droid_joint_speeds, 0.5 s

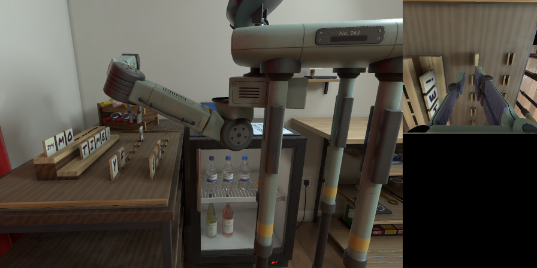R joints -32 115 77 95 64 99 5, 679 -171 998, 0 0 -100, -96 -29 0, 20. Torso joints 594. Base. Camera 143 730 1200, 24 -94 -26, -97 -25 0

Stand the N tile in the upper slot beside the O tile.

[0.08, -0.01, 0.04, 0.03, 0.01, -0.05, -0.09, 0.83, 0.000, 0.000, 0.000, 0.000]
